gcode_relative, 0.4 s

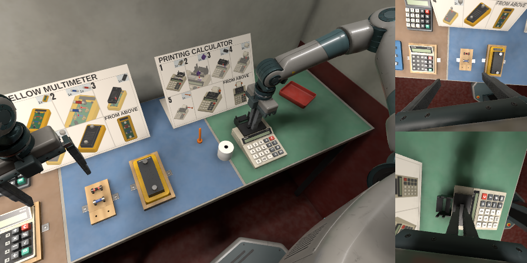R 510 -274 65, 0 0 -100, -98 22 0, 11. L 573 387 255, 0 0 -100, 0 -100 0, 128. Base. Camera 181 261 792, 48 -37 -80, -60 -80 1

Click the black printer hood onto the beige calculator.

T1 G91 G1 X0.0 Y0.0 Z0.0 A0.0 B0.0 C0.0 S23.7
